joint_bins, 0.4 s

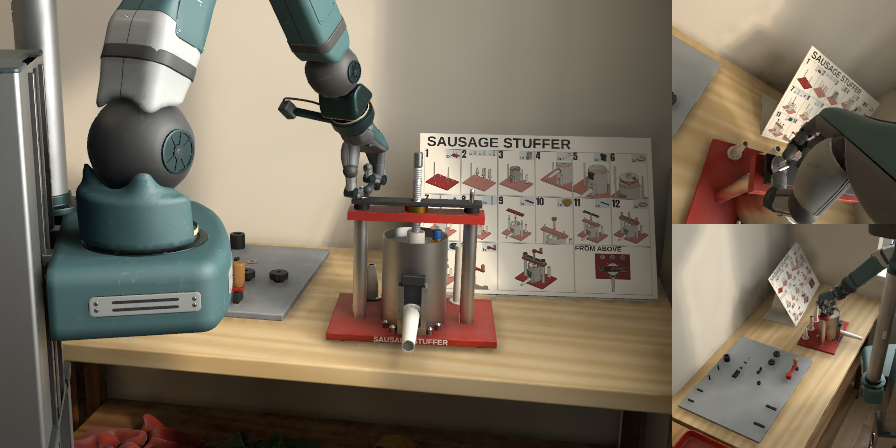R joints -45 16 127 0 0, 394 353 1061, 0 0 -100, 71 70 0, 8, tips 17 30 107, 18 63 107, 7 43 68. Torso joints 730. Base. Camera 63 -1047 1391, 19 95 -25, 98 -20 1

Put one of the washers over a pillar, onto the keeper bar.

128 129 128 126 128 14 127 129 128 128 128 128 128 128 128 128 128 128 128
